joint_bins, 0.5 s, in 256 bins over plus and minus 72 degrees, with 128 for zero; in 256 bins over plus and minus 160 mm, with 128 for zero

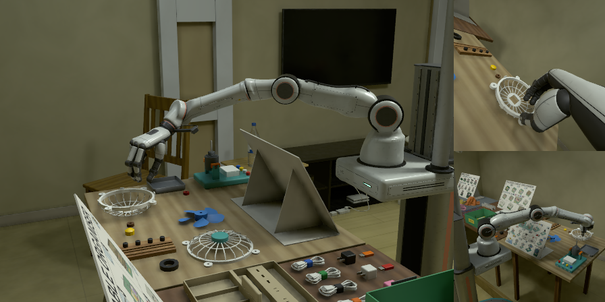R joints 30 70 39 42 61 -103, 883 -261 98, 26 13 -96, 86 43 29, 32, tips 21 40 176, 33 93 178, 9 93 178, -14 57 94, -30 56 85. Torso joints 583. Base. Camera 1097 1403 631, -29 -92 -26, -95 31 -1

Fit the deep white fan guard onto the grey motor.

127 124 140 136 122 121 60 128 128 128 128 128 128 128 128 128 128 128 128 128 128 128 128 128 128 128
